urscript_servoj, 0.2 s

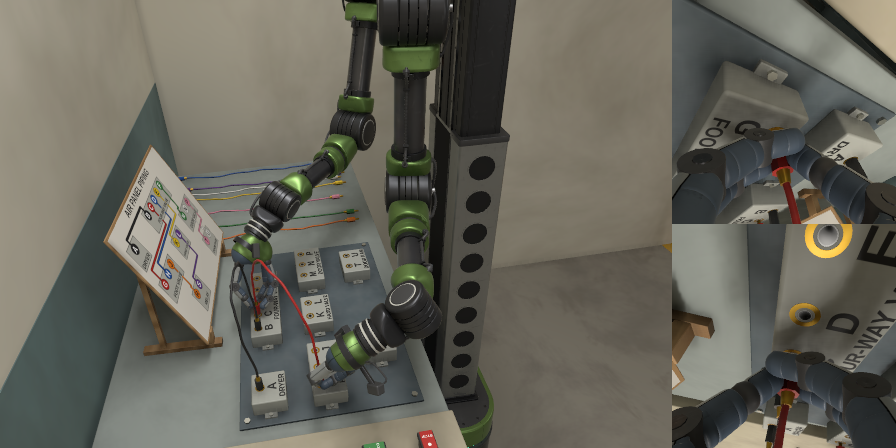R joints -52 10 79 -20 -31 -121, 437 267 68, 7 54 -84, -95 -22 -21, 0, tips 0 -9 143, 12 -3 143, -12 15 147. L joints 78 -9 100 60 -73 133, 307 505 67, 46 -29 -84, 81 52 26, 0, tips 0 10 144, 12 4 142, -12 -14 147. Torso joints 723. Base. Camera 321 1155 822, -7 -84 -54, -99 12 -6
servoj([-0.9056, 0.1778, 1.3772, -0.3491, -0.5480, -2.1145]) # right
rq_move(255) # right
set_thumb([0.000, -0.009, 0.143]) # right
set_index([0.012, -0.003, 0.143]) # right
set_middle([-0.012, 0.015, 0.147]) # right
servoj([1.3589, -0.1652, 1.7503, 1.0474, -1.2787, 2.3180]) # left
rq_move(255) # left
set_thumb([0.000, 0.010, 0.144]) # left
set_index([0.012, 0.004, 0.142]) # left
set_middle([-0.012, -0.014, 0.147]) # left
set_torso([0.723])
set_base([0.000, 0.000, 0.0000])

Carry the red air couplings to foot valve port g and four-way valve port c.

servoj([-0.9135, 0.1857, 1.3969, -0.3330, -0.5819, -2.1729]) # right
rq_move(249) # right
set_thumb([0.000, -0.012, 0.143]) # right
set_index([0.012, 0.000, 0.143]) # right
set_middle([-0.012, 0.018, 0.147]) # right
servoj([1.3362, -0.1851, 1.8073, 0.9962, -1.2576, 2.3779]) # left
rq_move(249) # left
set_thumb([0.000, 0.013, 0.144]) # left
set_index([0.012, 0.001, 0.142]) # left
set_middle([-0.012, -0.017, 0.147]) # left
set_base([0.000, 0.000, 0.0004])
